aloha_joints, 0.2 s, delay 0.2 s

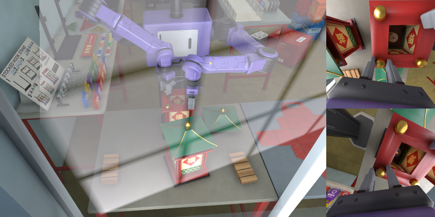R joints 144 25 52 135 -38 -63 155, 310 -71 209, 0 0 -100, 84 55 0, 33. L joints 86 30 99 111 -50 -120 -158, 418 41 208, 1 0 -100, -99 17 -1, 33. Torso joints 773. Base. Camera 1232 -91 971, -72 0 -69, 4 100 -4
[1.496, 0.517, 1.725, 1.938, -0.879, -2.101, -2.750, 0.35, 2.518, 0.433, 0.905, 2.349, -0.666, -1.107, 2.710, 0.35, 0.773, 0.000, 0.000, 0.000]

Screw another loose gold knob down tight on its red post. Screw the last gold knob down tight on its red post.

[1.673, 0.529, 1.555, 1.936, -0.861, -1.911, -1.893, 0.35, 2.306, 0.552, 1.071, 2.345, -0.763, -1.327, 1.929, 0.35, 0.772, 0.000, 0.000, 0.000]
